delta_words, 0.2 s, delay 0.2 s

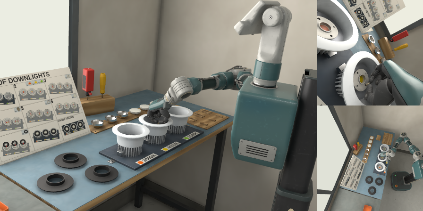R 54 593 1460, 13 96 26, -90 0 44, 0, tips 17 35 106, 19 54 108, 6 43 70, -10 41 62, -22 40 56. Base. Camera 664, 3 33 94, 100 -9 0

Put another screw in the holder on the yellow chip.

R down 3 near 1t500502499i500499499m500500501r500500500l500500500 B500500500
